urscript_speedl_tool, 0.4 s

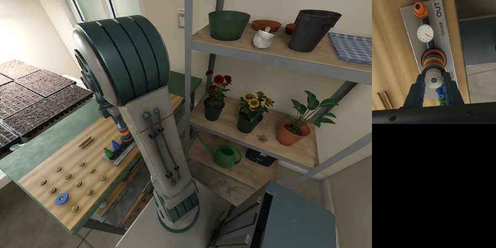R -297 468 419, 0 100 0, 81 0 -59, 28. Base. Camera 1458, 0 75 67, 100 0 0

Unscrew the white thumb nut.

speedl(in_tool([-0.002, 0.000, 0.000, -0.01, 0.00, -1.92]), a=5)
rq_move(255)
set_base([0.000, 0.000, 0.000])
